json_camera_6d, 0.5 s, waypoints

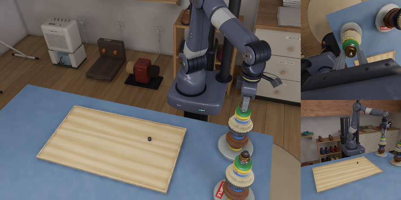R 354 13 1055, 7 73 68, -32 66 -68, 33. Base. Camera 1017, -6 -73 -68
{"arm": {"position": [0.354, 0.013, 1.055], "rotation": [0.944, 0.175, -0.281, -0.324, 0.659, -0.679], "gripper": 0.033}, "base": [0.000, 0.000, 0.000]}

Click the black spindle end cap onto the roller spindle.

{"arm": {"position": [0.351, -0.007, 1.037], "rotation": [0.942, 0.179, -0.283, -0.328, 0.658, -0.678], "gripper": 0.040}, "base": [0.000, 0.001, -0.001]}
